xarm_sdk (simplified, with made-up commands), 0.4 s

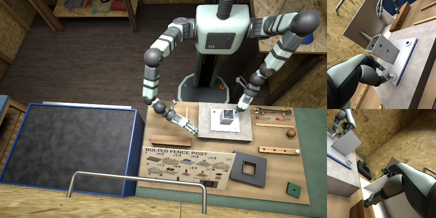R 590 -135 145, 31 53 -79, 39 69 62, 81, tips 13 -10 103, 18 89 104, 3 90 105, -11 90 102. L 452 128 123, 9 -4 -100, -92 39 -10, 4, tips 13 -29 104, 13 -53 105, 5 -38 53, -9 -36 47. Base. Camera 889 -161 1136, -38 -12 -92, -10 99 -9
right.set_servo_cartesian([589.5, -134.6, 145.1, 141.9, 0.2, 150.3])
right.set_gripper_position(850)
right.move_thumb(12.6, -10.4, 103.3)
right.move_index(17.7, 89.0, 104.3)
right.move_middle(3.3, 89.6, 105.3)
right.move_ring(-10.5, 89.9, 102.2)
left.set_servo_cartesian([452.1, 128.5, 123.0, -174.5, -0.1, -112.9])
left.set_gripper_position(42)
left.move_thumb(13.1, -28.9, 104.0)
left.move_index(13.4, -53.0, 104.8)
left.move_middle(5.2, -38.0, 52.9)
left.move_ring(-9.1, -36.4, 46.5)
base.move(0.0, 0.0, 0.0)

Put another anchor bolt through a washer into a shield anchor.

right.set_servo_cartesian([589.5, -134.3, 145.1, 141.9, 0.2, 150.3])
right.move_thumb(12.5, -10.3, 103.3)
right.move_ring(-10.6, 89.9, 102.2)
left.set_servo_cartesian([453.1, 127.1, 119.9, -175.1, 0.1, -112.9])
left.set_gripper_position(0)
left.move_thumb(14.7, -43.8, 98.5)
left.move_index(15.3, -39.6, 100.4)
left.move_middle(5.2, -37.5, 53.6)
left.move_ring(-9.1, -36.4, 46.4)
base.move(0.0, -0.1, 0.0)
